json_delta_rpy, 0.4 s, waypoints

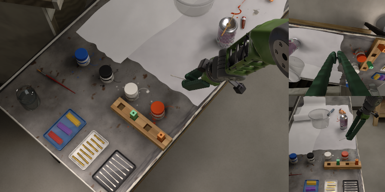R 647 292 104, 33 27 -91, -84 51 -15, 3. Camera -1 422 1433, 42 2 -91, -7 -100 -5

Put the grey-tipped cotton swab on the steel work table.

{"arm": {"position": {"x": 6.1, "y": -11.8, "z": -52.3}, "rotation": {"roll": 7.0, "pitch": 5.8, "yaw": -12.8}, "grip": 0.00}}
